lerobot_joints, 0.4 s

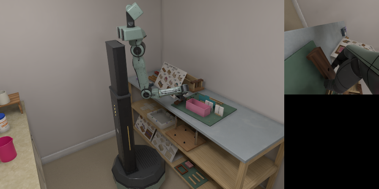R joints 31 2 101 51 -105 -134, 497 -50 50, 54 15 -83, -24 97 2, 19, tips 20 29 149, 20 83 150, 8 52 80, -13 49 71. Torso joints 751. Base. Camera -575 -1562 1080, 35 81 -47, 91 -42 -5
{"j1.pos": 30.6, "j2.pos": 2.0, "j3.pos": 100.7, "j4.pos": 51.0, "j5.pos": -104.6, "j6.pos": -133.5, "grip.pos": 17, "thumb_x.pos": 19.6, "thumb_y.pos": 29.2, "thumb_z.pos": 148.7, "index_x.pos": 20.0, "index_y.pos": 82.7, "index_z.pos": 149.9, "middle_x.pos": 8.2, "middle_y.pos": 52.4, "middle_z.pos": 80.4, "ring_x.pos": -13.5, "ring_y.pos": 49.4, "ring_z.pos": 71.2, "t1.pos": 750.8, "forward.pos": 0.0, "left.pos": 0.0, "turn_left.pos": 0.0}

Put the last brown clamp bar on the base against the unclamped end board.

{"j1.pos": 30.6, "j2.pos": 2.2, "j3.pos": 102.7, "j4.pos": 51.4, "j5.pos": -106.0, "j6.pos": -131.7, "grip.pos": 4, "thumb_x.pos": 20.7, "thumb_y.pos": 45.2, "thumb_z.pos": 145.4, "index_x.pos": 22.0, "index_y.pos": 65.7, "index_z.pos": 145.9, "middle_x.pos": 8.2, "middle_y.pos": 53.4, "middle_z.pos": 76.4, "ring_x.pos": -13.5, "ring_y.pos": 50.7, "ring_z.pos": 67.5, "t1.pos": 750.8, "forward.pos": 0.0, "left.pos": 0.0, "turn_left.pos": 0.0}
